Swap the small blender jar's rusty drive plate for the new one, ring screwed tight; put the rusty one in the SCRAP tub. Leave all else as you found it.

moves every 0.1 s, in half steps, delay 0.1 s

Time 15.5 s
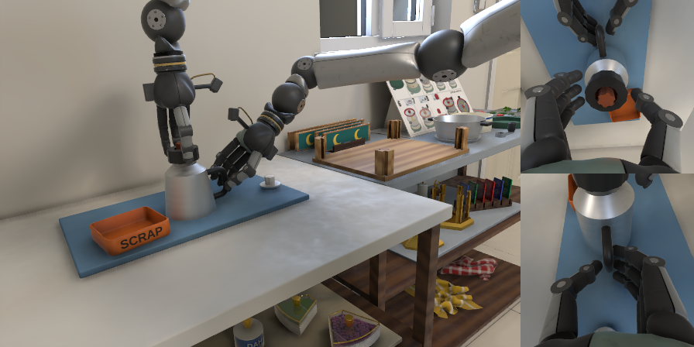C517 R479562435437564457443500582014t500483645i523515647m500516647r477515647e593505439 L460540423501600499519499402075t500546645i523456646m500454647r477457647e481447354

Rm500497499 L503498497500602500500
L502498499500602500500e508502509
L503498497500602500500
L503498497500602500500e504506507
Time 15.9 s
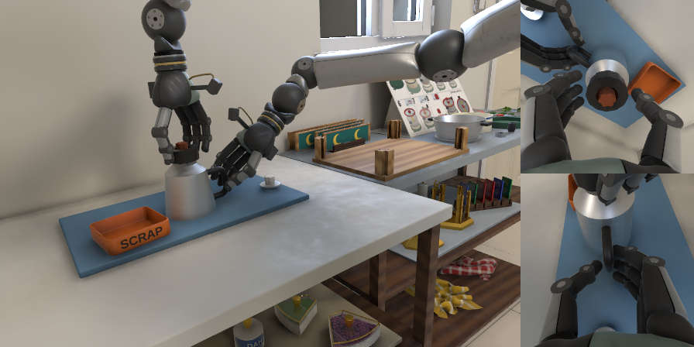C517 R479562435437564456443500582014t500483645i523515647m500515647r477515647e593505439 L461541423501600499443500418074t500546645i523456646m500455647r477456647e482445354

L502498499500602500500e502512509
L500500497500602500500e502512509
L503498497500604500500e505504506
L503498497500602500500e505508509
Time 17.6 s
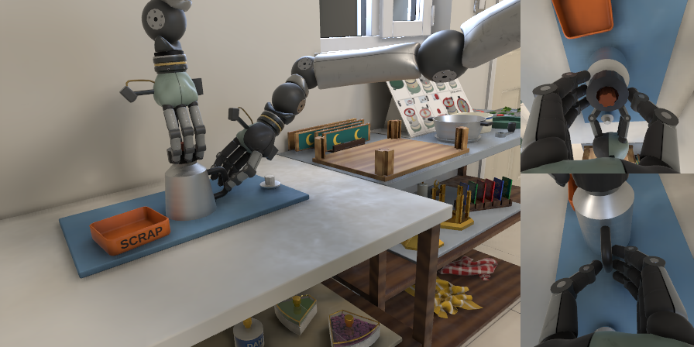C517 R479562435437564456443500582013t500483645i523515647m500514646r477515647e593505439 L461540423501600499453501588054t500535645i523470646m500463647r477470646e482446354

L502498496500424500500t500472491i500513497m500522495
L502498496500406500500t500478494i500509498m500517497r500509498
Rm500500501 L503498497500398500500t500484496i500507499m500514498r500506499e500520510
L503498497500394500500t500487498i500505500m500512499r500505500e505510512
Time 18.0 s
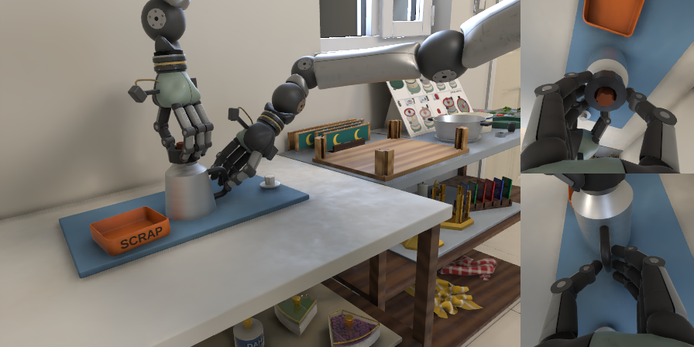C517 R479562435437564456443500582013t500483645i523515647m500514646r477515647e593505439 L461540423501600500411501545053t500534644i523471646m500463647r477471646e480450353

L503498497500394500500t500489498i500504500m500511499r500503500e505504509
L503498497500394500500t500490499i500503500m500510499e506504511
Rm500499499 L503498497498392501500m500511499r500502500e507508512
L502498499498396501500t500491499m500512499e506506508
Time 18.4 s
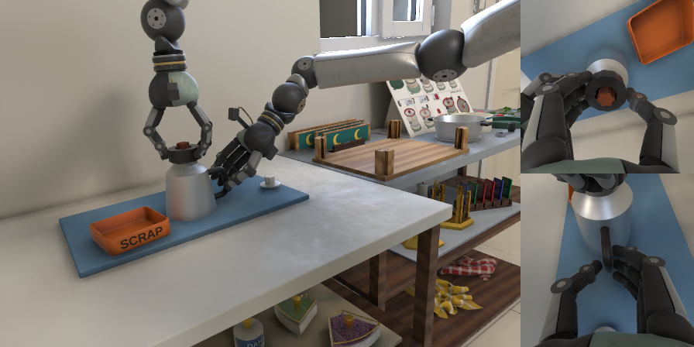C517 R479562435437564457443500582014t500483645i523515647m500515647r477515647e593505439 L461540423501600499406501467054t500535645i523470646m500463647r477471646e480450354

L502498499501396502500i500502500e504504507
L502498499501394502500t500492499m500509499r500501500e504504507
L503498497500392500500m500508499e505504509
L503498497500394500500t500493499i500501500e506504511
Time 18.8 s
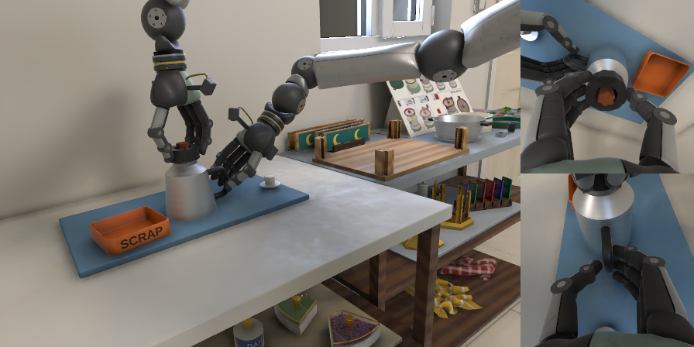C517 R479562435437564456443500582014t500483645i523515647m500515647r477515647e593505439 L461540423501600500458500409054t500535645i523470646m500463647r477471646e480449353

L502498499500396500500e506506511
L502498499498396501500t500495499m500506499e508504509
L503498497498394501500t500498500i500501500m500502500r500501500e507506512
R502498499 L503498497500396500500t500501500i500499500m500499500r500499500e504506507
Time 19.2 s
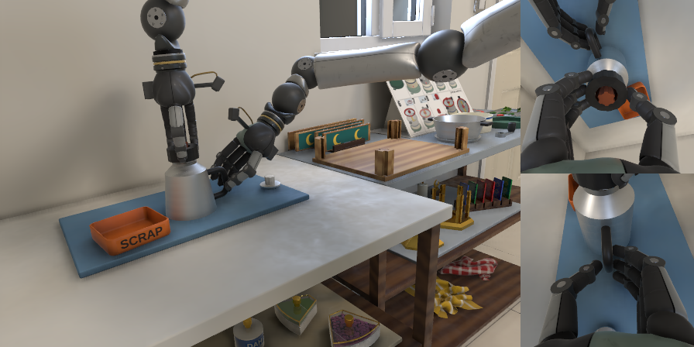C517 R479562435437564457443500582014t500483645i523515647m500515647r477515647e593505439 L461540423501600499536499407055t500536645i523470646m500463647r477471646e480449354

L503498497500414500500
L503498497500436500500i500498500m500499500r500498500
Rm500501500 L502500496500464500500t500501500m500499500r500498500
L502498499500492500500t500503500i500496500m500497500r500496500
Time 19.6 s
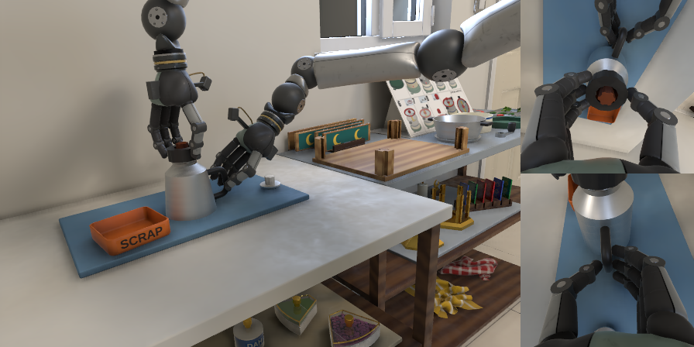C517 R479562435437564456443500582013t500483645i523515647m500515646r477515647e593505439 L461540423501600499581499441058t500538645i523469647m500462647r477470646e479451353

L503498500500526500500t500507500i500491500m500493500r500491500
L504498499500558500500t500511499i500488500m500491499r500487500
L503498497501582502500t500508499i500490500
Rm500499500 L502496499501596502500t500504500m500497500e512480508
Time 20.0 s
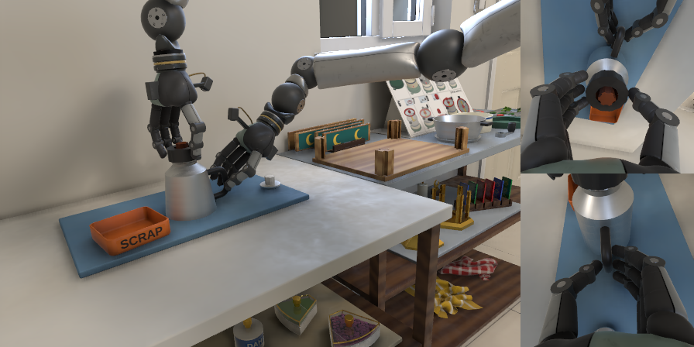C517 R479562435437564456443500582014t500483645i523515647m500516646r477515647e593505439 L461540423501600499561499421072t500545645i523460647m500455647r477460647e480449353

L502498499500602500500m500501500
L503498497500602500500t500499500m500502500
L503498497500604500500t500499500m500502500
L502496499500604500500e508500509
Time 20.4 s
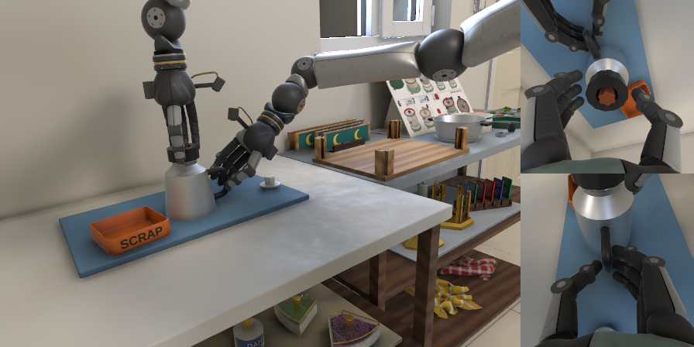C517 R479562435437564456443500582013t500483645i523515647m500515646r477515647e593505439 L461540423501600499490499401075t500547645i523456647m500454647r477456646e482445354

L503498497500604500500
L502500496500602500500e504508507
L502498499500604500500e504510507
L502498499500604500500e503512510
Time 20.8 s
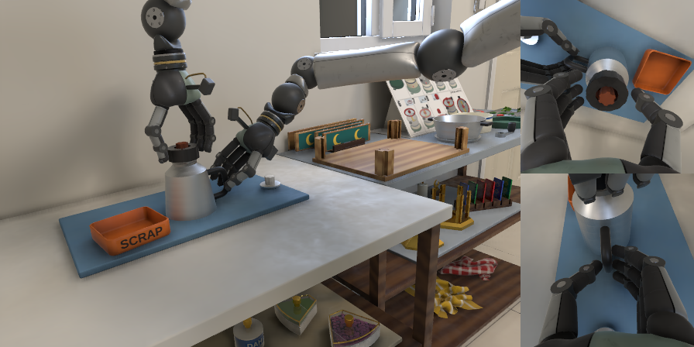C517 R479562435437564456443500582013t500483645i523515647m500515646r477515647e593505439 L461540423501600499429500429074t500546645i523456647m500455647r477456646e482444354

L503498497500604500500e505506509
L503498497500602500500e505506509
L502498499500604500500e505504506
L502498499500602500500e505504506
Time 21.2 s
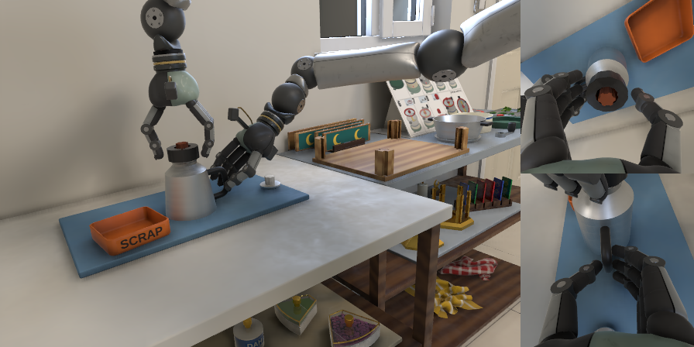C517 R479562435437564456443500582013t500483645i523515647m500515646r477515647e593505439 L461540423501600499400501510074t500546645i523456647m500455647r477456646e482445354

L503498497500604500500e506502508
L503498497500600500500t500498500i500502500m500502500r500502500e504506507
L503498497500590500500t500495500i500505500m500505500r500505500
L503498497500572500500t500492500i500509500m500509500r500509500e504510507
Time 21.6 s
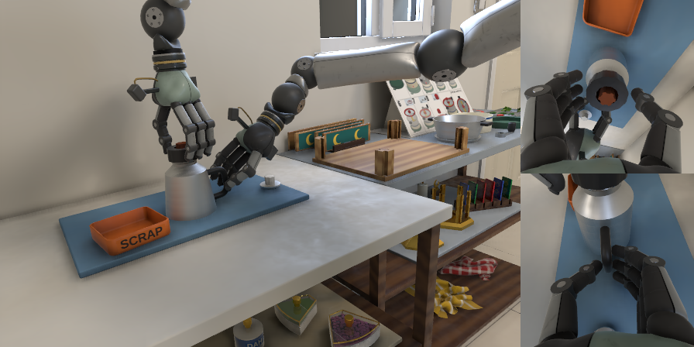C517 R479562435437564457443500582013t500483645i523515647m500515646r477515647e593505439 L461540423501600499434501575072t500546645i523457647m500456647r477456646e482444354

L503498500501542502500t500489500i500510500m500511500r500511500
L502500499500514500500t500495500i500505500m500505500r500505500
L502498499500502500500t500495500i500504500m500505500r500505500
L503498497t500495500m500503500
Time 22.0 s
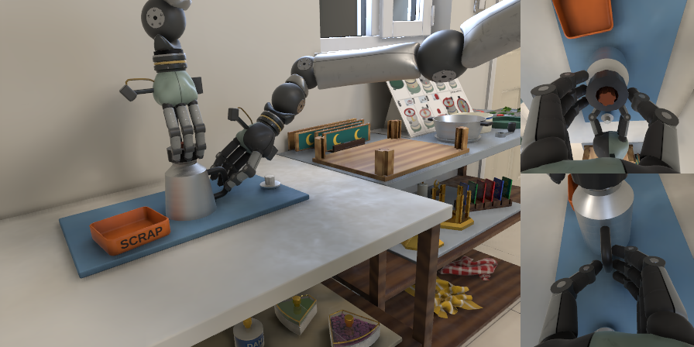C517 R479562435437564456443500582013t500483645i523515647m500515646r477515647e593505439 L461540423501600499456501590057t500538645i523465647m500463647r477466647e482445354

Lt500481496i500509499m500511499r500509499
L502498496500496500500t500469491i500515497m500517497r500515497
L502498496500474500500t500469490i500515497m500519496r500514497
L503498497500448500500t500473491
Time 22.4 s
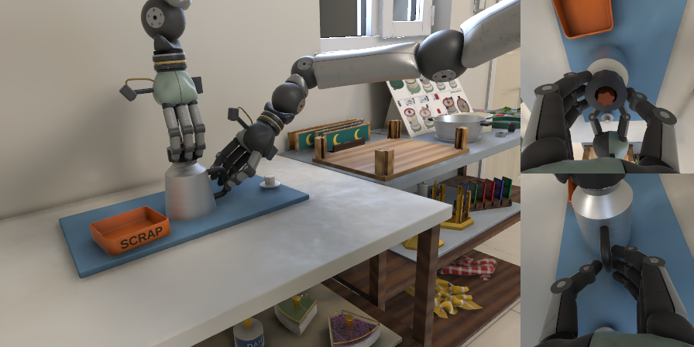C517 R479562435437564456443500582014t500483645i523515647m500515646r477515647e593505439 L461540423501600499453501588053t500534645i523471646m500463647r477471646e482445354

L503498497500424500500t500480495i500509498m500516497r500509498
L503498497498408501500t500487497i500506499m500512498r500505499
L503498497498398501500t500491499i500504500m500510499r500503500e499520506
L503498497500396500500t500493499i500502500m500509499r500502500e502508506
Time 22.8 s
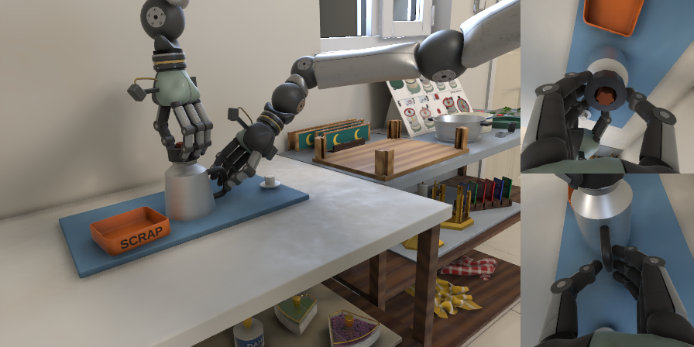C517 R479562435437564457443500582014t500483645i523515647m500515647r477515647e593505439 L460540423501600499411501546054t500534645i523471646m500463647r477471646e480449354

L503498497500398500500t500493499m500508499r500501500e504504505
L503498497500396500500t500493499i500501500e505506509
L503498497500396500500r500501500
L502498499498396501500m500509499e506506508
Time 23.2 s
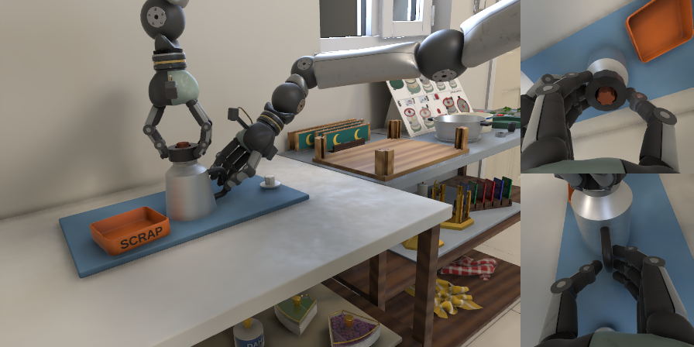C517 R479562435437564457443500582014t500483645i523515647m500515647r477515647e593505439 L461540423501600499405501470054t500535645i523470647m500463647r477471646e480450353

L502498499498398501500t500493499m500510499e510496509
L504498499501396502500m500509499
L503498497501398502500e502504506
L500498497500396500500e509498511
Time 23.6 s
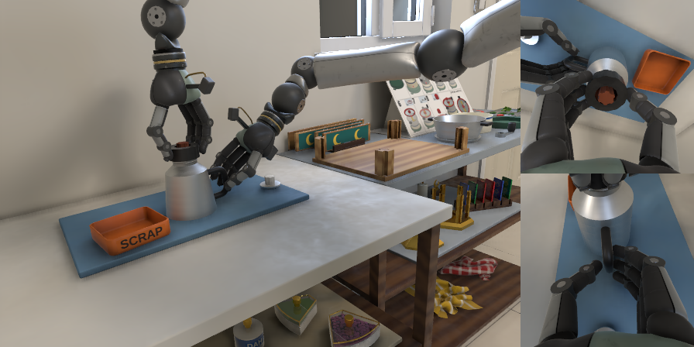C517 R479562435437564456443500582014t500483645i523515647m500515647r477515647e593505439 L461540423501600500453500412054t500535645i523470647m500463647r477471646e480449353

L502498499500398500500e507504512
L502498499500398500500e506506511
L503496497500404500500
L503494497498408501500e508502509
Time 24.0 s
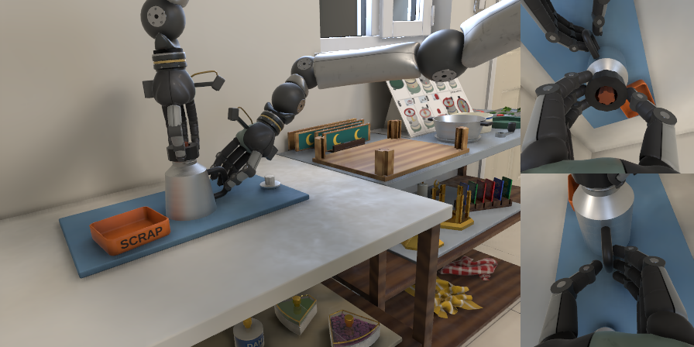C517 R479562435437564456443500582014t500483645i523515647m500515647r477515647e593505439 L461539423501600500527499404054t500535645i523470647m500463647r477471646e480450353

L503492497500422500500
L503486497500434500500e506498508
L503486497500448500500e509492508
L502484499500464500500
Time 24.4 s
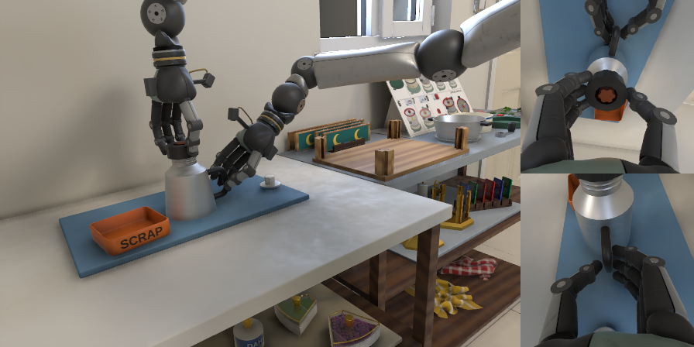C517 R479562435437564456443500582014t500483645i523515647m500515647r477515647e593505439 L460538423501600499575499433054t500535645i523470647m500463647r477471647e481448353

L503490497500482500500
L503496497500494500500
hold
hold
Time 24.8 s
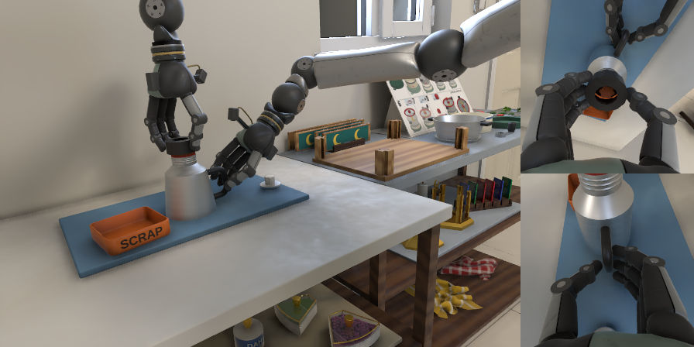C517 R479562435437564456443500582014t500483645i523515647m500515647r477515647e593505439 L460536423501600499582499443054t500535645i523470647m500463647r477471647e481447353

hold
hold
L504498499
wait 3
R503498497501500502500t500497500i500503500m500503500r500503500 L503486497
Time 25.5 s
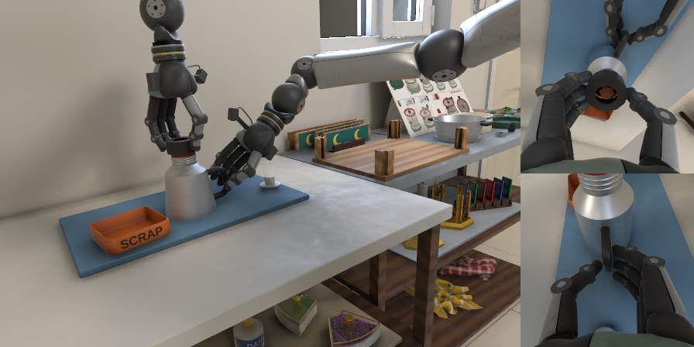C517 R479562435437564456443500582014t500483645i523515647m500515647r477515647e593505439 L461536423501600499582499443054t500535645i523470647m500463647r477471647e481447353

R503498497504498502500t500493500i500507500m500507500r500507500 L505472496501502502500
Rt500490500i500510500m500510500r500510500 L508454491501514502500
Rt500488500i500512500m500511500r500512500 L512448480503530503500e498458473
Rt500490500i500510500m500509500r500510500 L520468458506548508500e479454440
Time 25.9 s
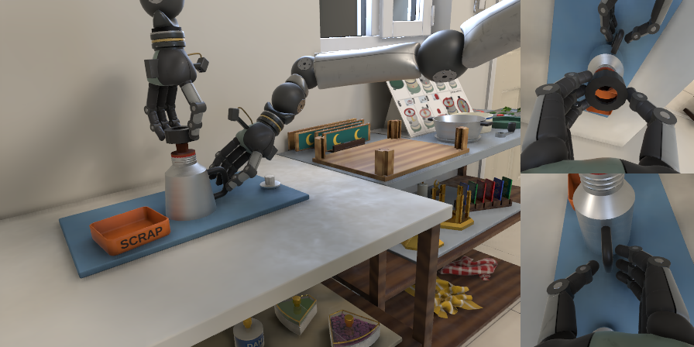C517 R479562435437565457443499582031t500475645i523524647m500524647r477524647e593505439 L462528421500600501575501434054t500535645i523470647m500463647r477471647e480441349

R503496497m500506500 L530494436509564511500
R508490501499502498500 L535518429510578515500
R516482507497502500500 L535536432509588521500
R530474517497502500500 L534548438505594522500e474500434
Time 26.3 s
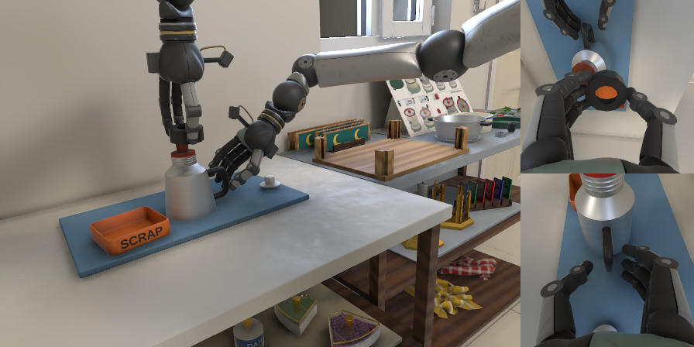C517 R480560436437564457443499582043t500469645i523530647m500530647r477530647e595506440 L468531407491599511527513405054t500535645i523470647m500463647r477471647e471436329

R541466518 L534554443500596518500e479510450
R554464502 L530556449492596515500e478532467
R560470479 L526560453485594510500e480542485
R564482449 L521566457478594505500e486536502
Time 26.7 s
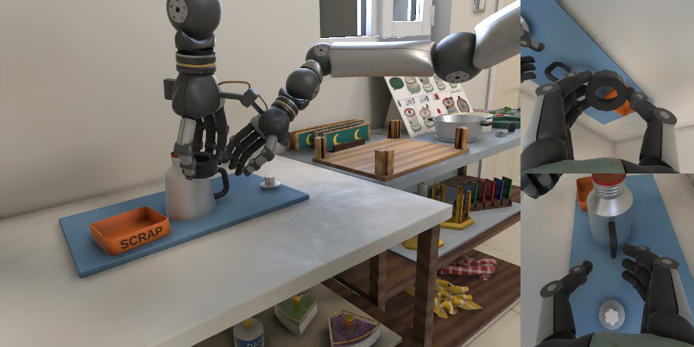C517 R491553436437564457444500583043t500469645i523530647m500530647r477530647e607509445 L474544396490598515454509411054t500535645i523470647m500463647r477471647e466441320

R562496428500498500500 L521570462476592499500e490544519
R560504416e563542497 L519578466476592496500e489554527
R555506413 L514582473481586493500e493556529
R555508410501498502500 L510574481486568493500e496546527
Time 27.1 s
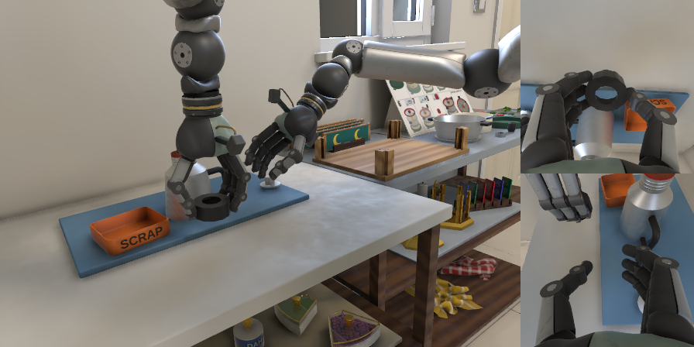C517 R502553421437565457444500583043t500469645i523530647m500530647r477530647e618516445 L478558389497600504412500453054t500535645i523470647m500463647r477471647e465449322

R555508410 L505558491493544498500
R557506412 L502538496497524500500
R559504417 L503522500
R555502428 L503508500
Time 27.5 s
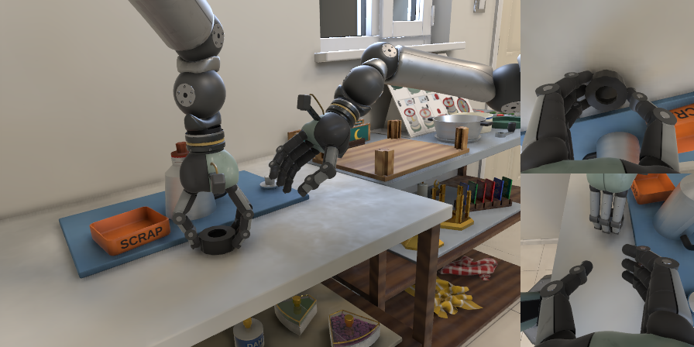C517 R515555400437565458443498582043t500469645i523530647m500530647r477530647e632526440 L479570387501600499402500480054t500535645i523470647m500463647r477471647e464457327

R550500438
R535498458
R522496476500498500500
R511496488
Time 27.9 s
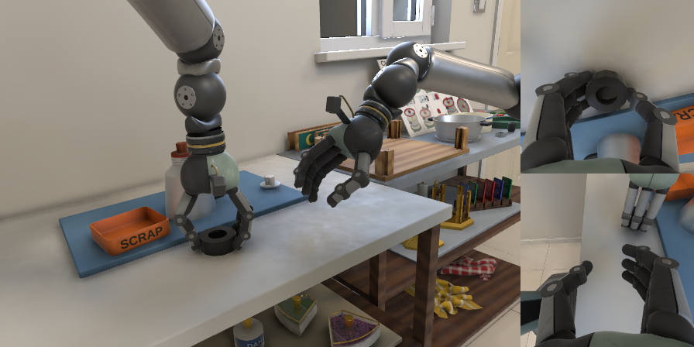C517 R523555390437565457443498582043t500468645i523530647m500530647r477530647e637528438 L479570387501600499402501480054t500536645i523470647m500464647r477471647e464457327

hold
hold
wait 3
R500500500
hold
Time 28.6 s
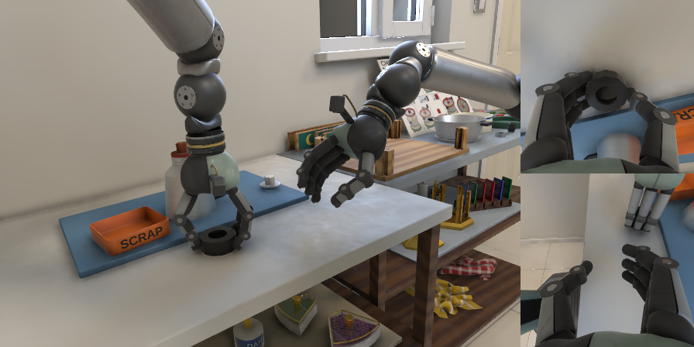C517 R524555390437565457443499582043t500468645i523530647m500530647r477530647e637528438 L479570387501600499402501480054t500536645i523470647m500464647r477471647e464457327

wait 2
Lt500495500i500498501m500506500r500497501
Lt500505503i500485504m500495502r500484504
Lt500523504i500457499m500483503r500455499
Lt500535501i500442489m500468501r500443490
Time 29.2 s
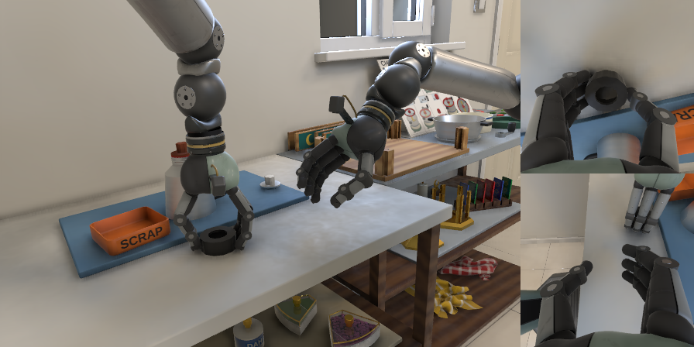C517 R524555390437565457443499582043t500468645i523530647m500530647r477530647e637528438 L479570387501600500402501480066t500541648i523457650m500458649r477457650e464457327

Lt500531498i500447484m500468498r500441480
L503504497t500523496i500466483
Li500482488m500488496r500485489
Lt500509497i500490493m500494498r500494495
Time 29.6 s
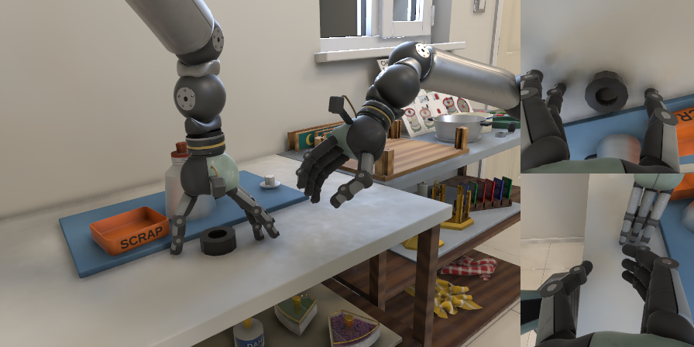C517 R524555390437565457443499582043t500468645i523530647m500530647r477530647e637529438 L479571387501600499402501480126t500573646i523403633m500427647r477400632e464457327

Lt500506497m500498499
L502492499t500498499i500498498m500504500
L502480499t500493500m500509501
L501462502503516503500t500489500m500511500
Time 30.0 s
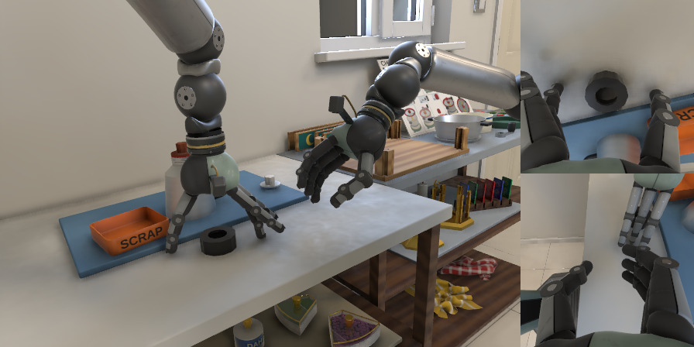C517 R524555390437565457443499582043t500468645i523530647m500530647r477530647e637529438 L479569387500600499402500480126t500573645i523400631m500429647r477397629e464456327

L499440506504542505500t500489500m500511500e499478483
L496428511506566508500t500490500m500510500
L494426518509582511500t500492500m500510500
L491432523507590515500t500494500m500511500
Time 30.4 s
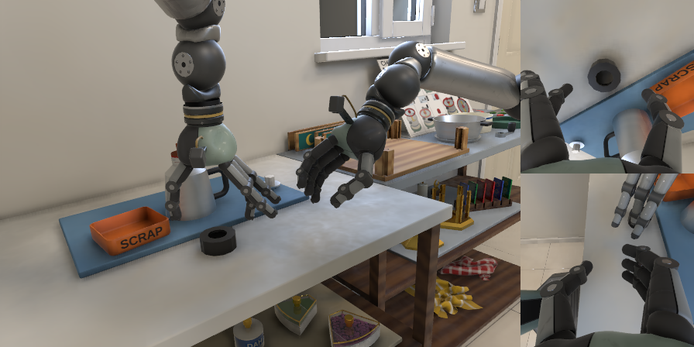C517 R524555390437565457443499582043t500468645i523530647m500530647r477530647e637528438 L478555390496600506403495525101t500561645i523402633m500443647r477397629e464449322

L490438526504592517500t500494500m500511500
L489444527503592519500t500493500m500511500e514458498
L487446529502594522500t500492500m500511500e514458498
L490452529501592523500t500492500m500511500e507478496
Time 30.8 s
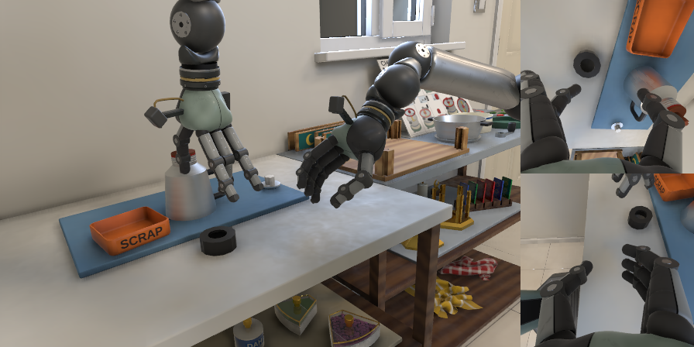C517 R524555390437565457443499582043t500468645i523530647m500530647r477530647e637529438 L475544395490599513437483576084t500555645i523402633m500454647r477397629e466442321

L489452530499592524500t500492500m500512500e503490497
L486454533499592527500t500491500m500512500e507482499
L485454536496590529500t500491500m500511500
L485454538496588532500t500491500m500505500
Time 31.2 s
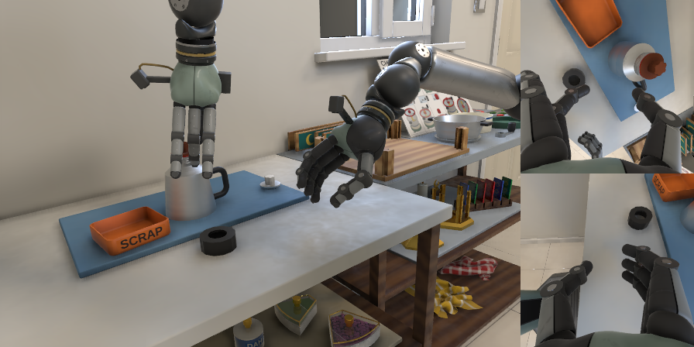C517 R524555390437565457443499582043t500468645i523530647m500530647r477530647e637528438 L471533404483596523512478597059t500545646i523402633m500469647r477397629e469435320

R503498500 L482454544494590534500t500491499m500504499e509488511
L477464548493584535500t500491499e506498516
L474480550493572532500t500490500m500502500e509496526
L477492545495556525500t500497499i500496496m500505499
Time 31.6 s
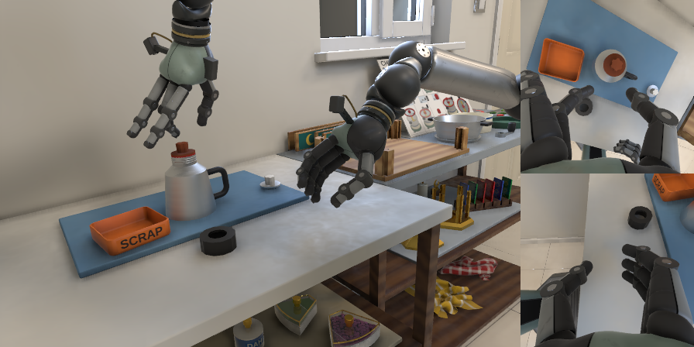C517 R524555390437565457443499582043t500468645i523530647m500530647r477530647e637528438 L466526415478592532571493570045t500536645i523402633m500473646r477397629e471433323

L487506529496536517500t500488497i500498498m500521494r500502502
L495512512498518510500t500498500i500496496m500499500r500500499
Lt500496501
Li500496497m500489503
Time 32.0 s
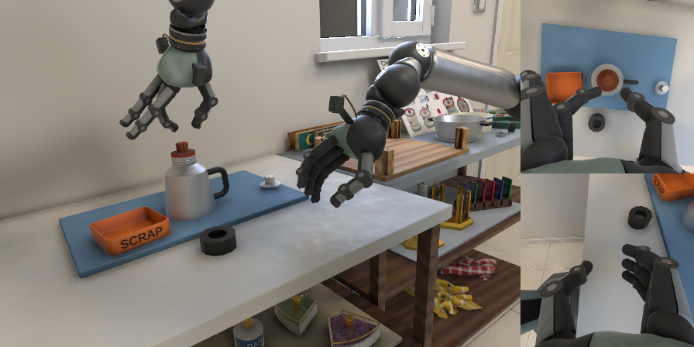C517 R524555390437565457443499582043t500468645i523530647m500530647r477530647e637528438 L463527419476591534582501557034t500530644i523403634m500478645r477400631e472433326

L503498497502500499500r500496496
Lt500499500i500496496r500496496
L502498499500500500500i500497497
L500504500
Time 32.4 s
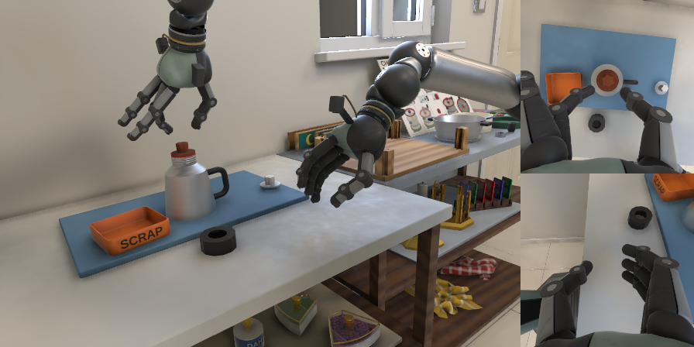C517 R524555390437565457443499582043t500468645i523530647m500530647r477530647e637528438 L464527419476591534582500557037t500529645i523399630m500473647r477401632e471433326

L500514503e495518509
L497526505e490532513
L494534508e490538516
L493534511500500500500t500496500m500503500r500496497
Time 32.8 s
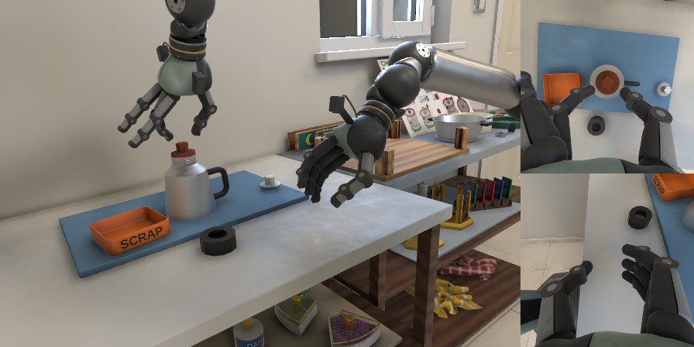C517 R524555390437565457443499582043t500468645i523530647m500530647r477530647e637529438 L462533420476591534582500557037t500528645i523398629m500473647r477401632e470438328

L495528509t500493500m500507500
R502498499 L498516507t500490500m500510500
Lt500497499m500504499
L502498499t500487496i500504503m500519493r500502502
